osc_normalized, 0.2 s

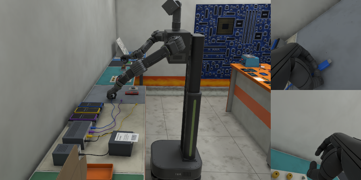R 504 -378 198, 50 -20 -84, 73 -41 54, 7, tips 15 25 91, 15 53 92, 6 37 62, -8 34 55, -18 33 50. L 556 90 -3, 2 -7 -100, -97 -23 0, 0, tips 15 -30 89, 16 -43 90, 6 -37 60, -8 -34 53, -18 -33 48. Base. Camera 291 1730 681, 4 -94 -34, -100 -4 -1

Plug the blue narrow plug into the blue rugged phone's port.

[0.000, 0.000, 0.000, 0.000, 0.000, 0.000, 0.82, 0.000, 0.000, 0.000, 0.000, 0.000, 0.000, 0.000, 0.000, 0.000, 0.000, 0.000, 0.000, 0.000, 0.000, 0.000, 0.000, -0.001, 0.076, 0.000, 0.000, 0.000, 1.00, 0.000, 0.000, 0.000, 0.000, 0.008, -0.005, 0.000, 0.000, -0.006, 0.000, 0.000, -0.008, 0.005, 0.000, -0.010, 0.000, 0.000, 0.000]
